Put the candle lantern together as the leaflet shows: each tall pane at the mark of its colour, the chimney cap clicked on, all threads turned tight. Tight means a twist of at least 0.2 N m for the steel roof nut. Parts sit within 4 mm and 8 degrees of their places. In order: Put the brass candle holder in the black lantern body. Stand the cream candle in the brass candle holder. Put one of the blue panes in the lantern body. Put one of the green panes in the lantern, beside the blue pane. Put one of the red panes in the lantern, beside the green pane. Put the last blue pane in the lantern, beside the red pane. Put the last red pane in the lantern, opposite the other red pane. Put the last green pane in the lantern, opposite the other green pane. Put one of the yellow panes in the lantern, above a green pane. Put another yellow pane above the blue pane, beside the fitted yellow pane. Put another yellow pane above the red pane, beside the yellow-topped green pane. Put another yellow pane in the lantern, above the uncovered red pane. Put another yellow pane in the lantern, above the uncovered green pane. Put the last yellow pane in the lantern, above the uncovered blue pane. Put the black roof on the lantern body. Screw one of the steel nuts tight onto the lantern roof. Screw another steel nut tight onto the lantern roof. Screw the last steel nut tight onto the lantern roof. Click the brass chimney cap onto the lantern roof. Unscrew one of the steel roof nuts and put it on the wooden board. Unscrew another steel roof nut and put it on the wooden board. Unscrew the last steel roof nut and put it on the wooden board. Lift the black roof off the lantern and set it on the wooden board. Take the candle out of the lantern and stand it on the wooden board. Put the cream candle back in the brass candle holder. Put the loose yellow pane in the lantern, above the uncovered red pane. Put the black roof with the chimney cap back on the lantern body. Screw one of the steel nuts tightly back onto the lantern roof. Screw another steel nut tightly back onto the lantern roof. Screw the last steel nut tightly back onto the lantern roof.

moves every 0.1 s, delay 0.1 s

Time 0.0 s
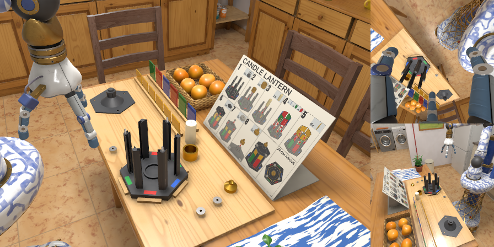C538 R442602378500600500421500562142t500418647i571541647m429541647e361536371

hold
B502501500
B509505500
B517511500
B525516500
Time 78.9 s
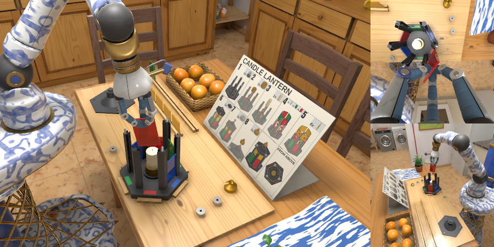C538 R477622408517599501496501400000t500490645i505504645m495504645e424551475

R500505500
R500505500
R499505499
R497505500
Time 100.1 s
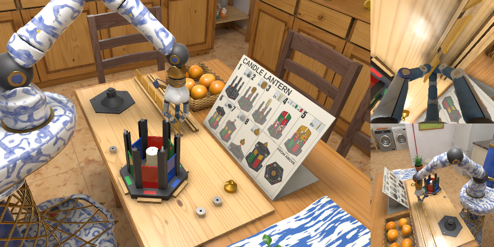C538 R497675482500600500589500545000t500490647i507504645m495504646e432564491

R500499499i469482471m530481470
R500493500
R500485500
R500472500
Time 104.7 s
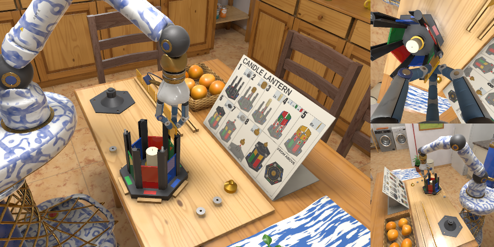C538 R495643432499600500590500544000t500491646i506505645m496505646e429553468

R499507500t500499500i501501500m499501500
Rt500498500i501500500m499500500
Rt500498499i502500499m499500499
Rt500497499i503501499m497501499
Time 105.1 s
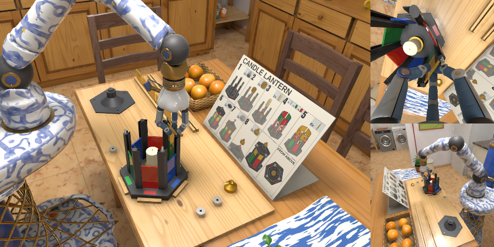C538 R495647432499600500590500544005t500488647i508507646m494507646e430554468

hold
hold
R500493500t500494501i507503501m491503501
R500484501t500494501m491503501
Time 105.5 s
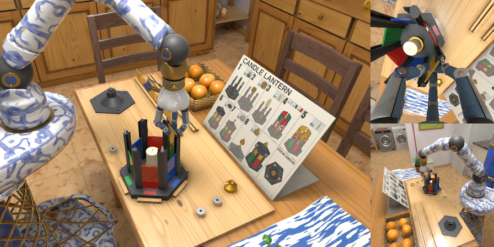C538 R495647432499600500590500544010t500486646i510508645m491508645e430554468

R500472505i507502502
R499465512i504501501
R497475529t500499500
R496490545m499500500
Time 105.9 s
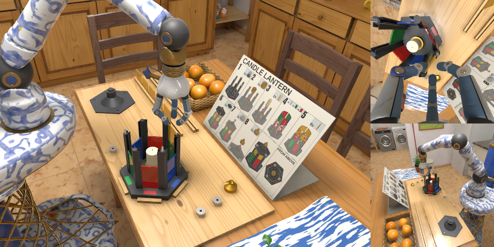C538 R495636435500600500590500544024t500480647i517510646m483511646e425550468

R495504551
R494514551
R494520550
R495523549500499500500e496504522
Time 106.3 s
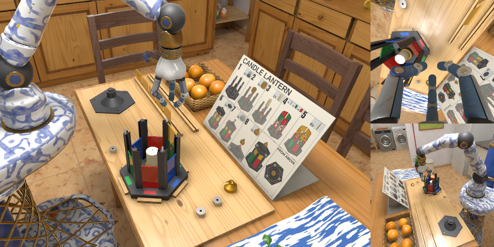C538 R492636456500600500590500544026t500479647i518510647m482511646e419547476

R495524548
R495525548
R495525547
R495526546
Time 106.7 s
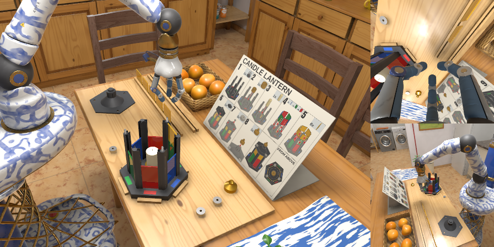C538 R489647477499600500589501545026t500479647i518510647m482511646e417550485

R495526542
R496525535
R497521522500499499500
R499516510
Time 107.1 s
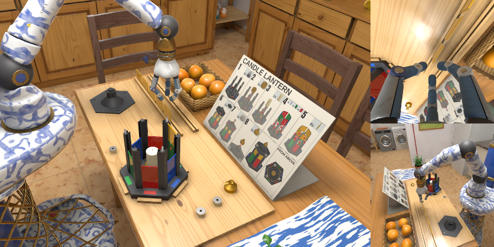C538 R487659496499600500589501545026t500479647i518510647m482511646e418554494

R499508503
R500502501
hold
hold
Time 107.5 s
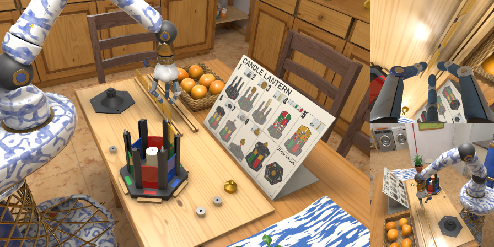C538 R486663499500600500589500545026t500479647i518510647m482511646e419556496

hold
R501505500t500505500i496498500m504497500
R502511501
R503519501t500505500i496498500
R503525501t500505500i495497500m504498500
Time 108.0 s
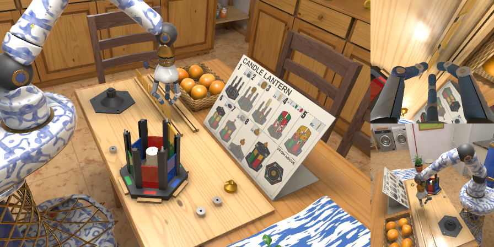C538 R487666499500600500589500545020t500483647i516509647m484509647e420557497

R502522501t500505500m504498500
R501514500t500505500i495497500m504498500e505508505
R500506499t500505500i495497500m505497500
Rt500501500i495497500m505497500
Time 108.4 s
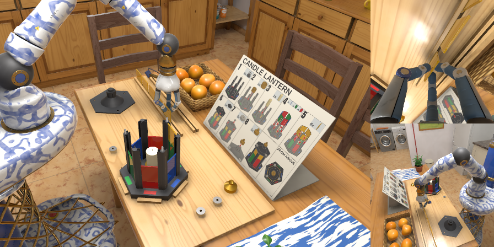C538 R488675499500600500589500545010t500488647i511507647m488507647e424562499

R500500500i500500499m505497500
Rt500499499i501500499m506496499
Rt500507497i492495496m507495496
Rt500518490i479487486m519488485
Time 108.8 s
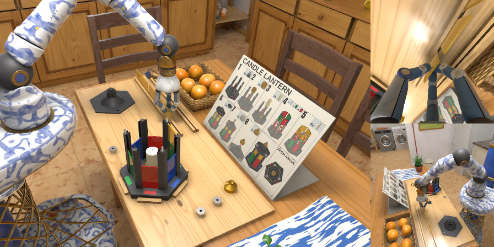C538 R488675499500600500589500545006t500488647i509506647m493505648e424563499

Rt500528483i468481474m529482473
Rt500530480i467480469m531481469
R500499500t500529480m531481469
R500493500i469481470
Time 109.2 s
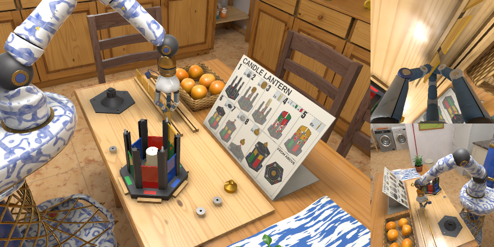C538 R488675499500600500589500545000t500490646i505504645m495504646e424563499

R500485500
R500473499
R501463498500501500500
R501456492501504500500
